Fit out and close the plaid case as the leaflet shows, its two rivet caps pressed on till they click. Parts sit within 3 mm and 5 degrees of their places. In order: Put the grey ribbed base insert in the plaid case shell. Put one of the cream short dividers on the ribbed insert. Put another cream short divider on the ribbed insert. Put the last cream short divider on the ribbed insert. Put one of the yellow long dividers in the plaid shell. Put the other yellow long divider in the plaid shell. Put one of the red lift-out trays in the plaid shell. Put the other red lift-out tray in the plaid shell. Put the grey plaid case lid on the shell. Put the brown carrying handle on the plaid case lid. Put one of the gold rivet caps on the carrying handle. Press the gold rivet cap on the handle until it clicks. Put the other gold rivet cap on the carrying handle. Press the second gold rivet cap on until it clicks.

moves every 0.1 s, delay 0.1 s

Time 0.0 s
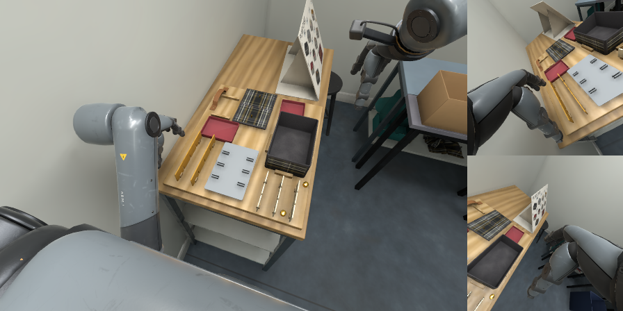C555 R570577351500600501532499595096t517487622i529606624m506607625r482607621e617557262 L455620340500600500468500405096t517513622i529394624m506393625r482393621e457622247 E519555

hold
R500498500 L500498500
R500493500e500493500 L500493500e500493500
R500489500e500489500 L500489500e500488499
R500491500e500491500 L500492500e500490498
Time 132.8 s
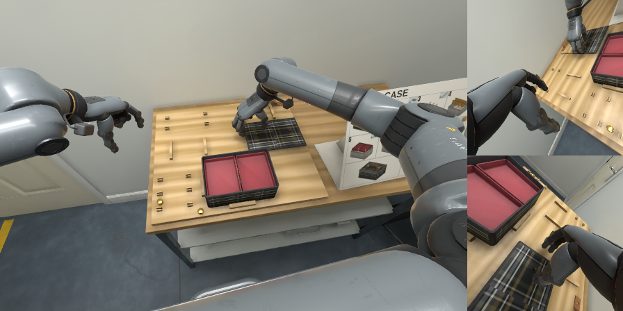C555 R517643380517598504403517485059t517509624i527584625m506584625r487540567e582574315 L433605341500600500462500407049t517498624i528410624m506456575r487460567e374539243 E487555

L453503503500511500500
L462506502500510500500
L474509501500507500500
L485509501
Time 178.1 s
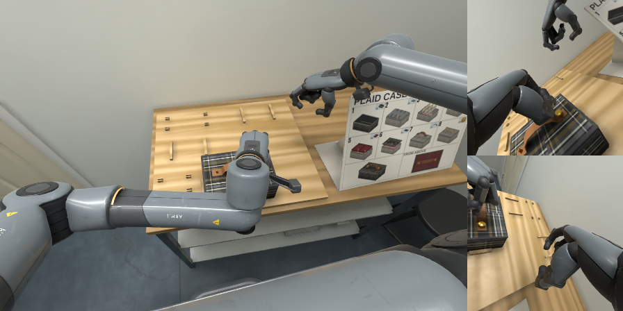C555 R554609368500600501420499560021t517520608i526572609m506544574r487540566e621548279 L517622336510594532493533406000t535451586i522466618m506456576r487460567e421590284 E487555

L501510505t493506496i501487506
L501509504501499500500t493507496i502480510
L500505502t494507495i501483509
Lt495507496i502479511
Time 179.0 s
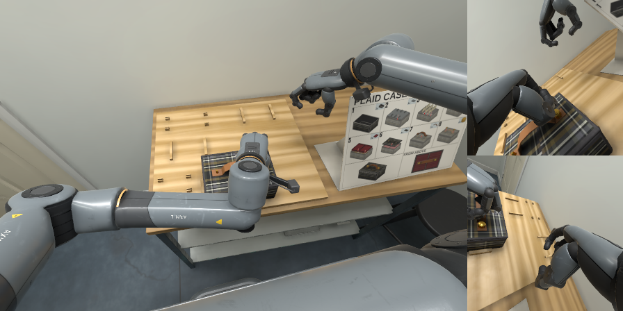C555 R554609368500600501420499560021t517520608i526572609m506544574r487540566e621548279 L518625339509594534494534406000t536453586i522471613m506456575r487460567e422591284 E487555

L504488518t495507496i502480510e505491509
L505493522t497502498e506490510
L505495521t498500499i500497501
L504496516t497499499i500498501
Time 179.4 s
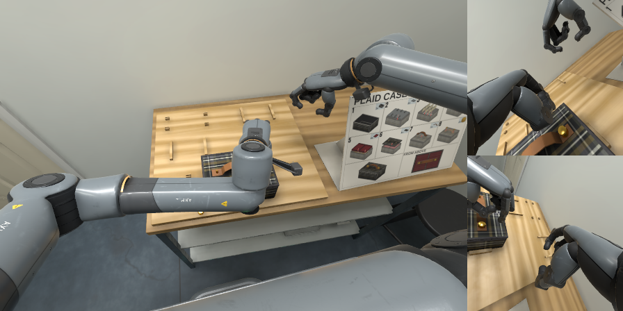C555 R554609368500600501420499560021t517520608i526572609m506544574r487540566e621548279 L520621347509594534494534406000t531459581i524450624m506456575r487460567e424588287 E487555

L502498508
Lt498499499
Lt498499499i500501500
Lt498498499i500502500
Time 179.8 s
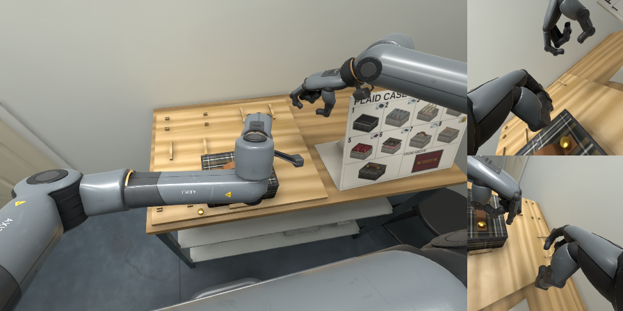C555 R554609368500600501420499560021t517520608i526572609m506544574r487540566e621548279 L520620350509594534494534406000t528459581i524448625m506456575r487460567e426587288 E487555

Lt498498499i500503499
Lt498499506i500495501m500500504
Lt497508528i502475504m500497520
Lt494532541i504453502m500476541
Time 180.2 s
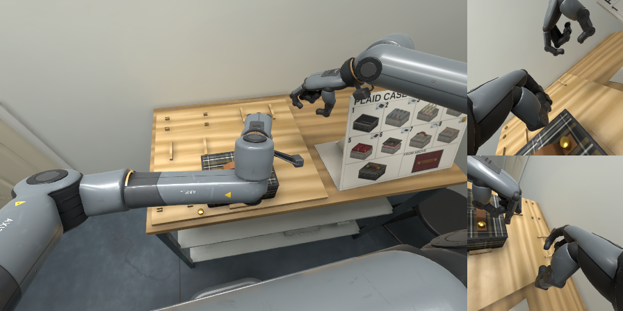C555 R554609368500600501420499560021t517520608i526572609m506544574r487540566e621548279 L520620350509594534494534406000t525457585i524449625m506456578r487460567e426587288 E487555

Lt493550532i505453498m500445542
Lt494544514i503469496m500448526
Lt497527500m500466507
Lt499511498i501490497m500483500
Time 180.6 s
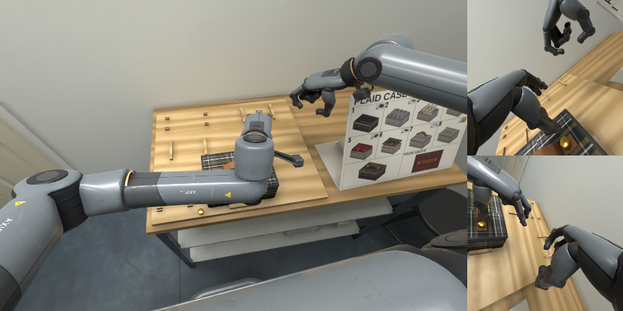C555 R554609368500600501420499560021t517520608i526572609m506544574r487540566e621548279 L520620350509594534494534406086t518506624i528401626m506405625r487460567e426587288 E487555

hold
hold
Lt500501500
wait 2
L500501500
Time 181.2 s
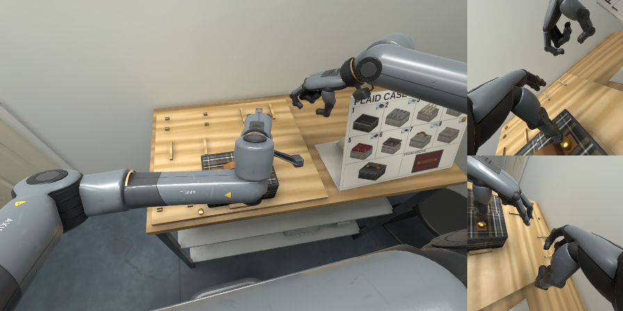C555 R554609368500600501420499560021t517520608i526572609m506544574r487540566e621548279 L520620350509594534494535406096t517513622i529394623m506393624r487460567e426587288 E487555

L500503500
L500505499
L500506499
L500506500
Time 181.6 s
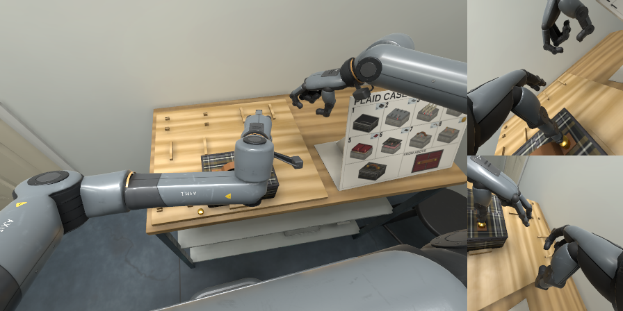C555 R554609368500600501420499560021t517520608i526572609m506544574r487540566e621548279 L520622350509594534494535406096t517513622i529394623m506393624r487460567e426587288 E487555

L500505500
L500505500
L500504500
L500504499
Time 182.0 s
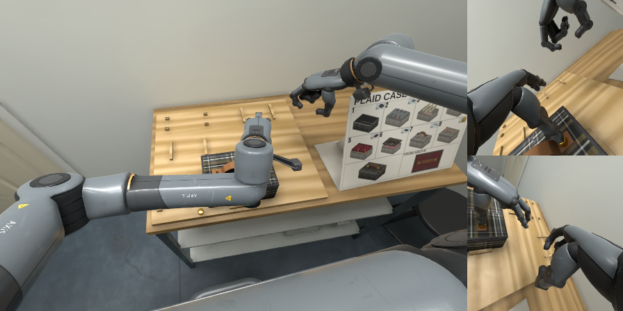C555 R554609368500600501420499560021t517520608i526572609m506544574r487540566e621548279 L520624350509594534494535406096t517513622i529394623m506393624r487460567e426588288 E487555

L499504499
L499505500
L499507501
L499508501
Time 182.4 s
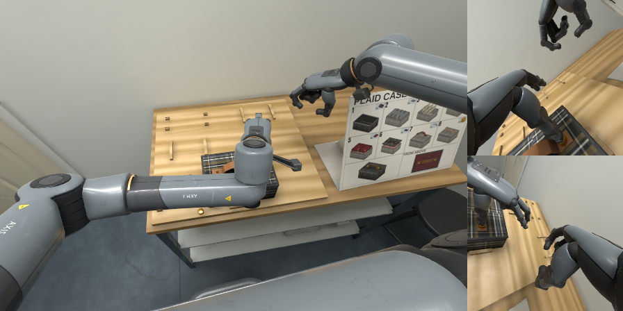C555 R554609368500600501420499560021t517520608i526572609m506544574r487540566e621548279 L521624350510594533494534406096t517513622i529394623m506393624r487460567e426589288 E487555

L499509500
L499510500
L499512501501500500500
L499513501
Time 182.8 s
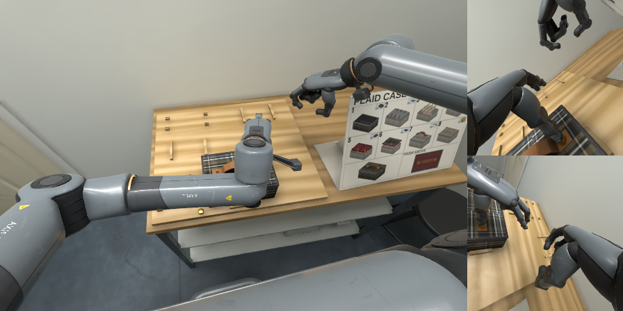C555 R554609368500600501420499560021t517520608i526572609m506544574r487540566e621548280 L521625350510594533493533406096t516512622i529394623m506393624r487460567e427589288 E487555

L498514501t501501500
L498515501
L498516502t502502499
L498517502
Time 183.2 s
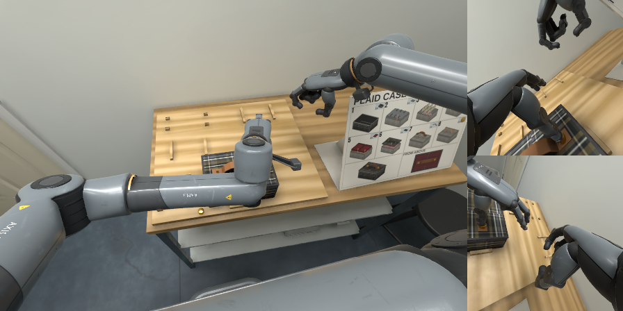C555 R554609368500600501420499560021t517520608i526572609m506544574r487540566e621548280 L521625351510594531493532406096t516512622i529394623m506393624r487460567e427589288 E487555

L498519502
L498520502t502501500
L498522502e500504497
L498523502t503500501
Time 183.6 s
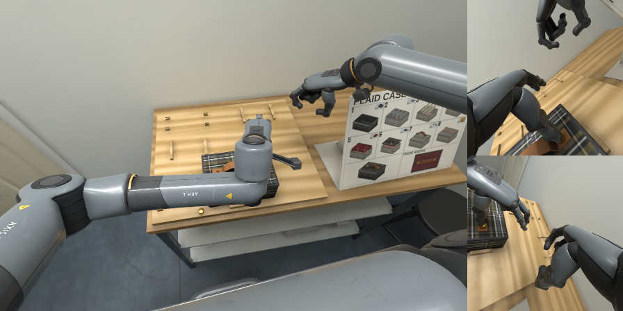C555 R554609368500600501420499560021t517520608i526572609m506544574r487540566e621548280 L521625351510595530493531405096t516513621i529394623m506393624r487460567e427589288 E487555

L500502503500500500500
Lt504502500
Lt502504499
Lt500501500
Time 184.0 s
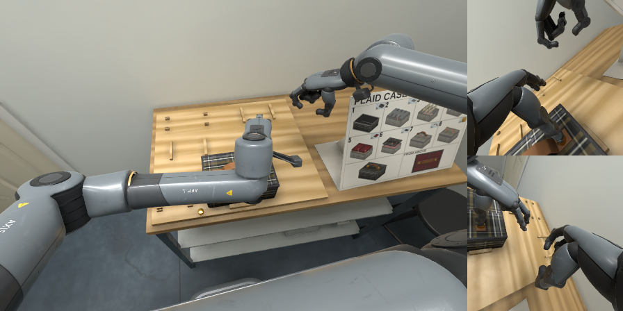C555 R554609368500600501420499560021t517520608i526572609m506544574r487540566e621548279 L521625350510596527492528404096t518514622i529394623m506393624r487460567e427588288 E487555

hold
hold
L498491499500499500500t499498501i500502501m500503500
L494481497499498501500t499493502i499507501m500508500
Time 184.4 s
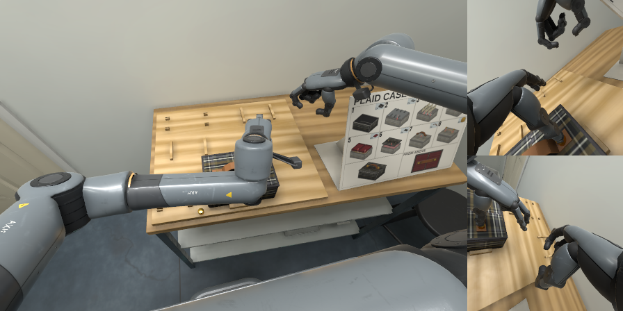C555 R554609368500600501420499560021t517520608i526572609m506544574r487540566e621548280 L521625350511595529493530405096t518513622i529394623m506393624r487460567e427588288 E487555

L487476491498496501500t499489502i499511501m500512500
L481478484496495501500t499487501i499512500m500512500
L477484480495494502500t500490500i499512500m500512500
L475489479495494502500i499512500m500512500e485499495
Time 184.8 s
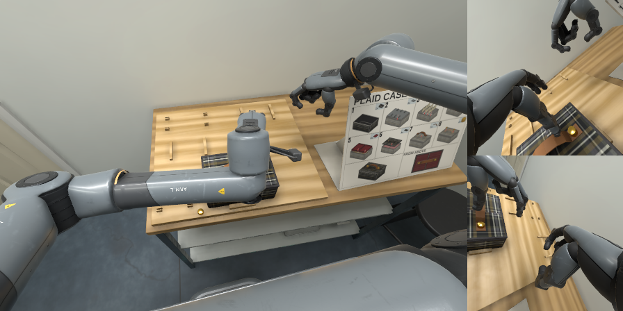C555 R554609368500600501420499560021t517520608i526572609m506544574r487540566e621548279 L514615345508597525498525403078t517502624i528408625m506407624r487460567e423587288 E487555

L474492479495494501500i499512500m500512500e483499493
L474494478494494501500t500497498i499512500m500512500
L473497477494494502500t500491500i499512500m500512500
L473500477495494502500t500488500i499512500m500512500
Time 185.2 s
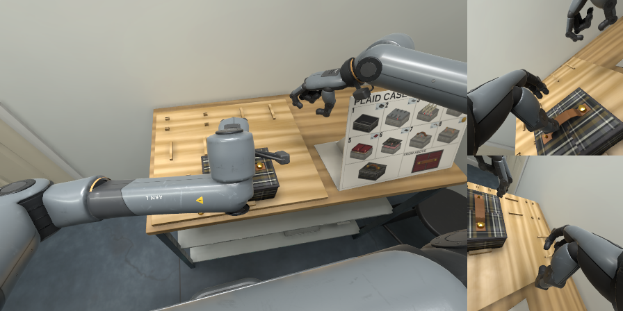C555 R554609368500600501420499560021t517520608i526572609m506544574r487540566e621548279 L503612335504598518507517402056t517495623i526423625m506422625r487460567e416587284 E487555

L473502477495494501500t500488500i500505500m500505500
L473504477494494501500t500489500i500505500m500505500e482503485
L474507478494494501500t500489500e482503484
L475510478495494501500t500498500e483504482
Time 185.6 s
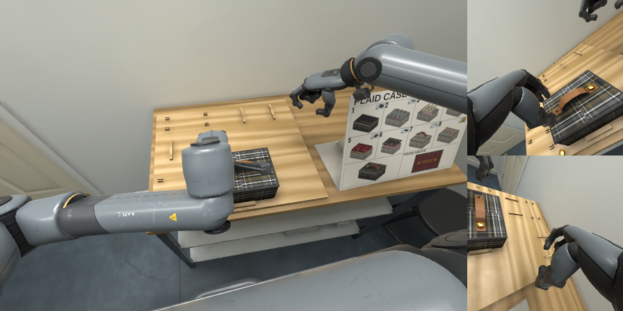C555 R554609368500600501420499560021t517520608i526572609m506544574r487540566e621548279 L491614325502599510516510402032t517481624i525432625m506431625r487460567e409589277 E487555

L476513478495494501500t501487497i499508498m500508498r500500498e483505480
L477516479494494500500t500496500i500499500m500501500r500499500e484505479
L479521482494494500500t500492498i500503499m500503499r500500499
L482525485494494501500t499502501i500496501m500497501r500500501
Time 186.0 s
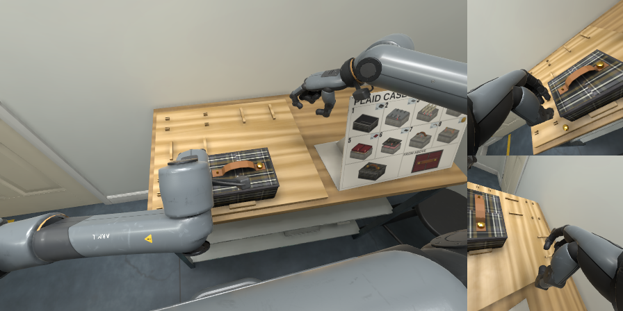C555 R554609368500600501420499560021t517520608i526572609m506544574r487540566e621548279 L480620315501600502524502403019t517472623i525436624m506436624r487459566e401591268 E487555

L487528488496496501500
L492530492497497500500
L496528495
L499524498m500499500e498502495
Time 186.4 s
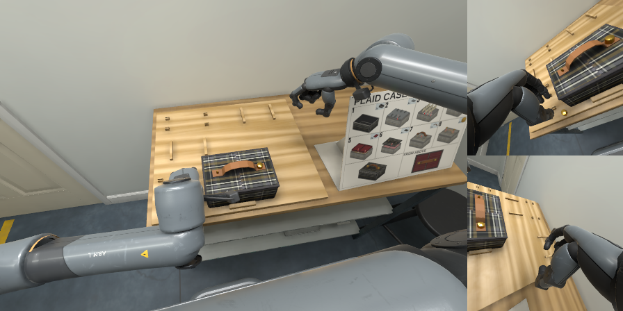C555 R554609368500600501420499560021t517520608i526572609m506544574r487540566e621548279 L475632310501600496530496405022t517473623i525434625m506434625r487460567e397594260 E487555

L500522499e499501497
L500521499
L500519499
L500515499
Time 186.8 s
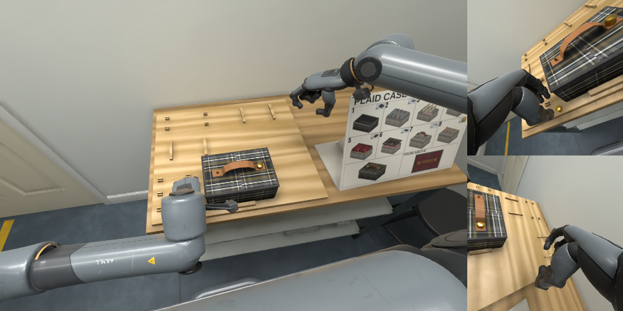C555 R554609368500600501420499560021t517520608i526572609m506544574r487540566e621548279 L475642310500600496530496405023t517473624i525433625m506433625r487460567e397595258 E487555

L500508499
L500503500
hold
L500500500
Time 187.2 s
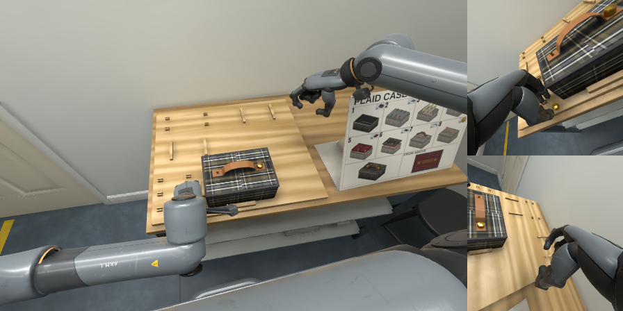C555 R554609368500600501420499560021t517520608i526572609m506544574r487540566e621548279 L475645310501600496530496405023t517473624i525433625m506433625r487460567e397596257 E487555

hold
L501502500
L502504500
L502505500
L502505501
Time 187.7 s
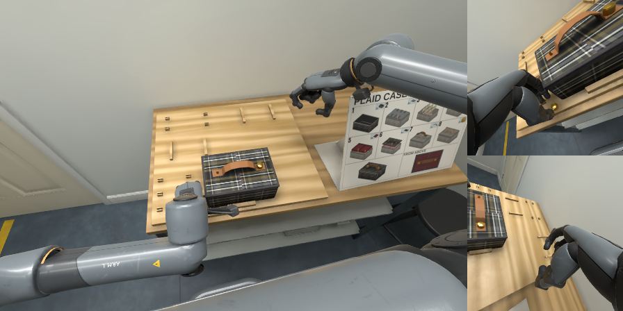C555 R554609368500600501420499560021t517520608i526572609m506544574r487540566e621548279 L476647310501600496530496405023t517473624i525433625m506433625r487460567e398597257 E487555

L503505501
L502505500
L500505499
L500505499
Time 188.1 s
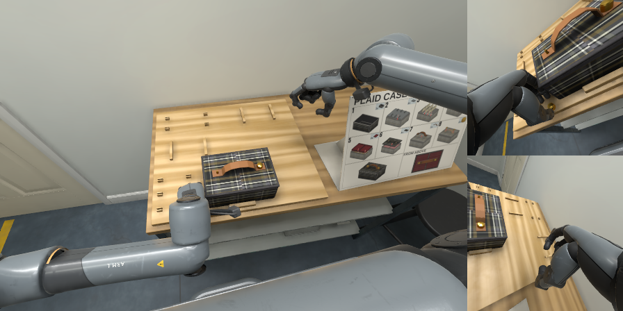C555 R554609368500600501420499560021t517520608i526572609m506544574r487540566e621548279 L477649310501600496530496405023t517473624i525433625m506433625r487460567e399598257 E487555

L500506500
L500506500
L499506500
L500505499e500499502
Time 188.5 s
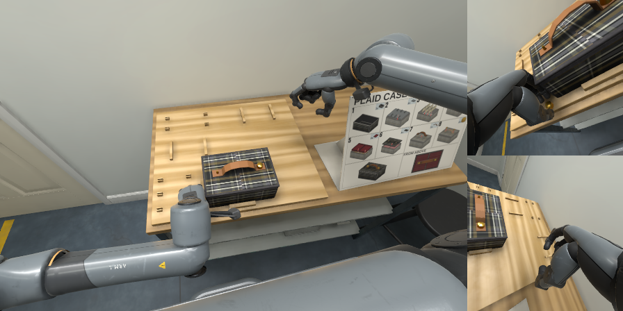C555 R554609368500600501420499560021t517520608i526572609m506544574r487540566e621548279 L477651310501600496530496405023t517473624i525433625m506433625r487460567e399599256 E487555

L500505499
R500500500 L500505500
hold
L500500500
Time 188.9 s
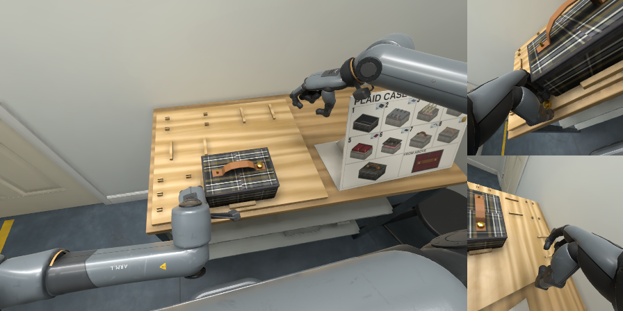C555 R554609368500600501420499560021t517520608i526572609m506544574r487540566e621548279 L477653310501600497530497405023t517473624i525434625m506433625r487460567e399598257 E487555

hold
L500500500
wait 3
Lt500498500i500502500m500502500
Lt500495500i499505500m500505500
Li499506500m500505500
Lt500495500i499506500m500505500
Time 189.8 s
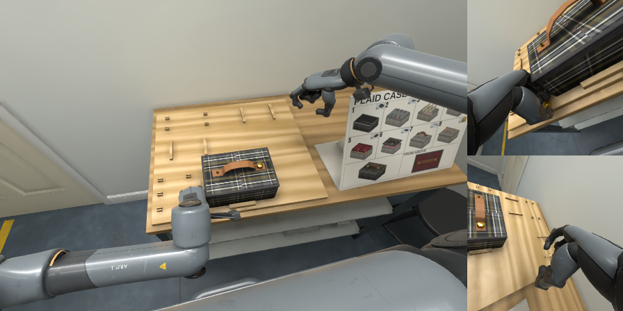C555 R554609368500600501420499560021t517520608i526572609m506544574r487540566e621548279 L477653310501600496530496405017t517470624i525436625m506436625r487460567e399598256 E487555

Lt500496500m500504500
Lt500498499i500503499m500501499
Lt501494498i500504498m500502498r500500497
hold
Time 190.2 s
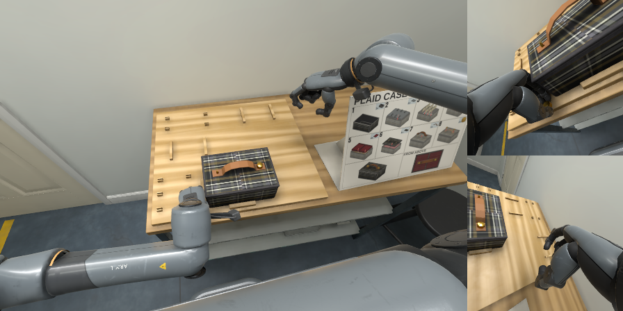C555 R554609368500600501420499560021t517520608i526572609m506544574r487540566e621548279 L477653310501600496530496405012t517468623i525440625m506439624r487460567e399598257 E487555

Lm500502500r500500497
Lt500496499i500502500r500500497
Lr500500497
Lr500499498
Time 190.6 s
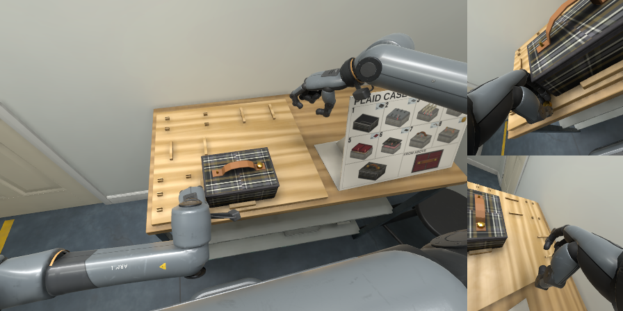C555 R554609368500600501420499560021t517520608i526572609m506544574r487540566e621548279 L477653310501600496530496405011t517467623i525440625m506440624r487459562e399598257 E487555

Li500503499
hold
hold
hold
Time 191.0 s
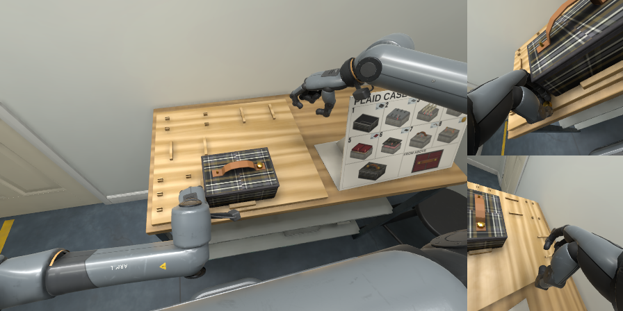C555 R554609368500600501420499560021t517520608i526572609m506544574r487540566e621548279 L477653310501600496530496405011t517467623i525440625m506440625r487459561e399598257 E487555

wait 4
L500496500
L500491500
L500489500
L500489500
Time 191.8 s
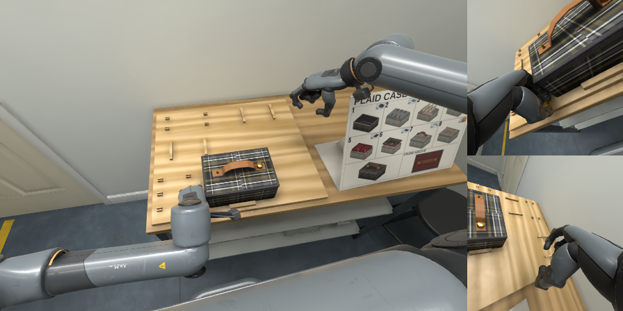C555 R554609368500600501420499560021t517520608i526572609m506544574r487540566e621548279 L477651310501600496530496405011t517467623i525440625m506440625r487459561e399598257 E487555

L500489501
L500489501
L500489501
L500489500
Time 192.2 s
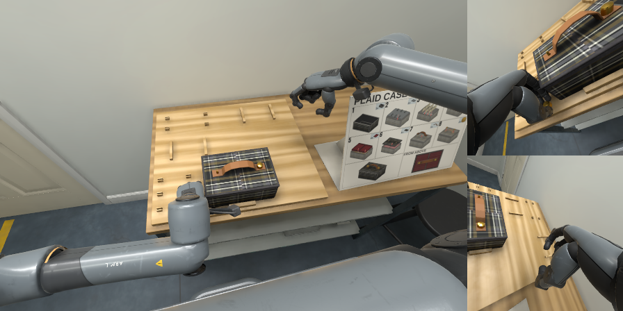C555 R554609368500600501420499560021t517520608i526572609m506544574r487540566e621548279 L477647310501600496530496405011t517467623i525440625m506440625r487459561e398597257 E487555

L500488500
L500489501
L500489501
L500489500e499496505
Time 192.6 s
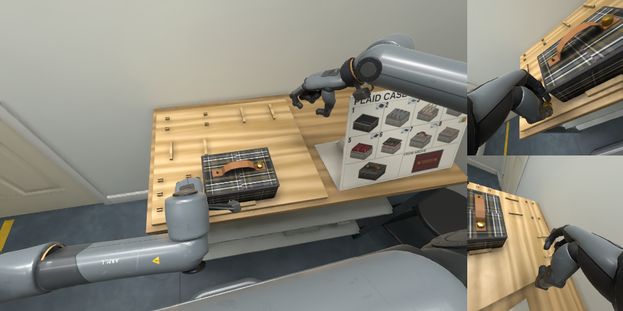C555 R554609368500600501420499560021t517520608i526572609m506544574r487540566e621548279 L477642310501600496530496405011t517467623i525440625m506440625r487459561e398597258 E487555

L500489500
L500489500
L500489501
L500489501
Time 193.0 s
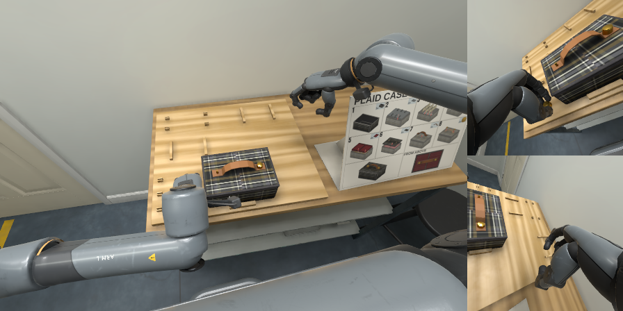C555 R554609368500600501420499560021t517520608i526572609m506544574r487540566e621548279 L477637310501600496530496405011t516467623i525440625m506440625r487459561e398595260 E487555

L500488500
L500486501
L502480505500499500500
L506475511500498501500
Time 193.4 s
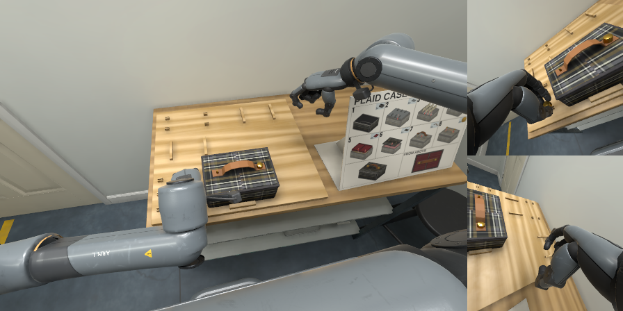C555 R554609368500600501420499560021t517520608i526572609m506544574r487540566e621548279 L477631311501600497530497405011t516467623i525440625m506440625r487459561e398595261 E487555

L514475524500496501500e522498528
L522481535500495500500e530497534
L524494538500495500500e531498530
L522507534500496500500t501496499r500500499e527499522
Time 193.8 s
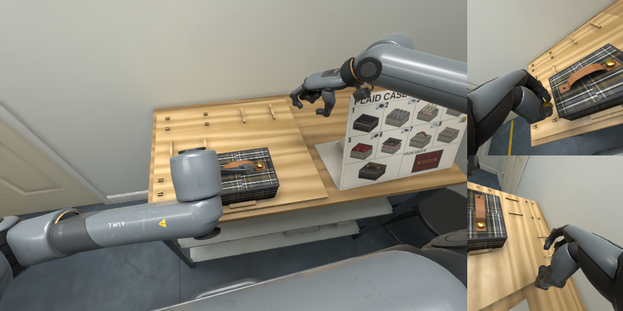C555 R554609368500600501420499560021t517520608i526572609m506544574r487540566e621548279 L483621320500600496535496407011t516467623i525440625m506440625r487459561e407594272 E487555

L514514522500497500500t501495499m500503499
L506515510501498500500i500503499r500500498
L502510503t501494498
L500504501r500499499
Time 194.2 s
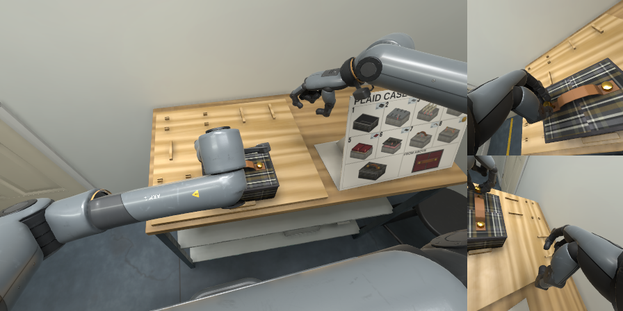C555 R554609368500600501420499560021t517520608i526572609m506544574r487540566e621547279 L489626331500600496540496408010t517467623i525441625m506440624r487459560e415594278 E487555

Lt501494499r500499499
hold
hold
L499502499
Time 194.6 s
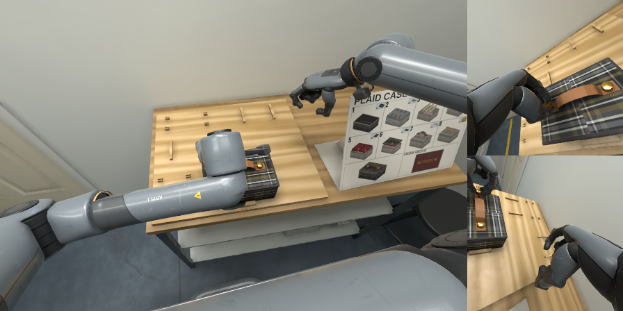C555 R554609368500600501420499560021t517520608i526572609m506544574r487540566e621548279 L489627331500600497540497408010t517467623i525441625m506440624r487458558e416594278 E487555

L499504499
L499506499
L499506500
L499506500
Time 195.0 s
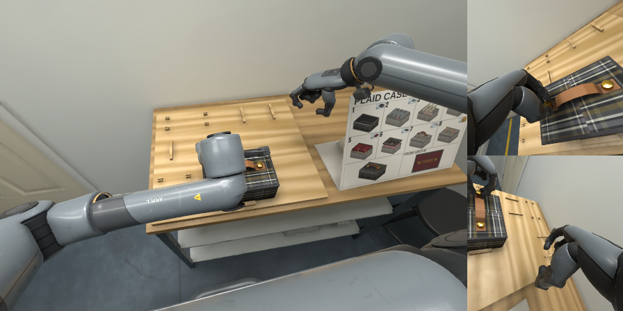C555 R554609368500600501420499560021t517520608i526572609m506544574r487540566e621548279 L489628331500600497540497408010t517467624i525441625m506440624r487458558e415595277 E487555

L500506499
L500505499
L500505499
L500506499
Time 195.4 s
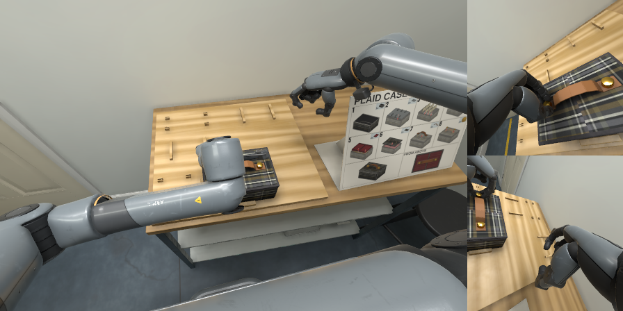C555 R554609368500600501420499560021t517520608i526572609m506544574r487540566e621548279 L489631331500600497540497408010t517467624i525440625m506440624r487458558e415596276 E487555

L500499500
hold
hold
hold
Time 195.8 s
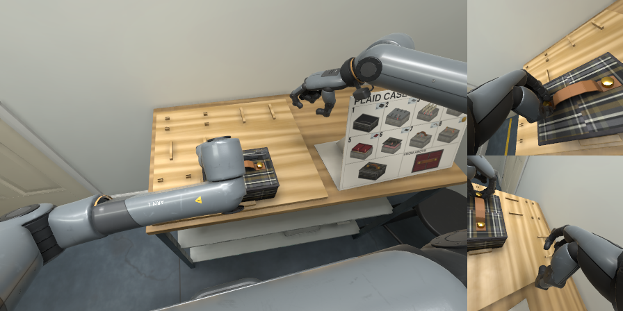C555 R554609368500600501420499560021t517520608i526572609m506544574r487540566e621548279 L489631331500600497540497408010t517467624i525440625m506440625r487458558e415596276 E487555

hold
Lt499494498m500503498
Lt500497499i500502500m500502499
L499499500t500499500i500501500m500501500
Lt501501500i500499500m500499500
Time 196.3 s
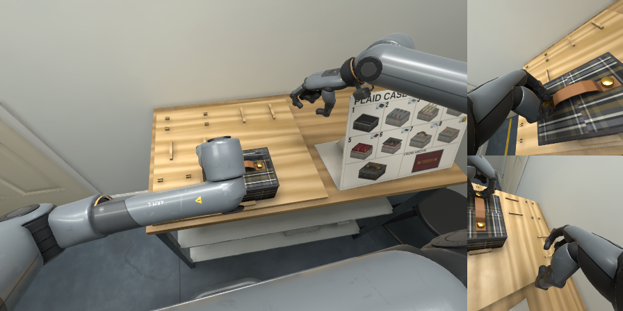C555 R554609368500600501420499560021t517520608i526572609m506544574r487540566e621548279 L489631331500600497540497408010t517467624i525440625m506440624r487458558e415596276 E487555

Lt501501500i500498500m500498500
L500500499t500502500i500497500m500497500
Lt500503500i500497500m500497500
Lt500507500i501493500m500493500r500501503
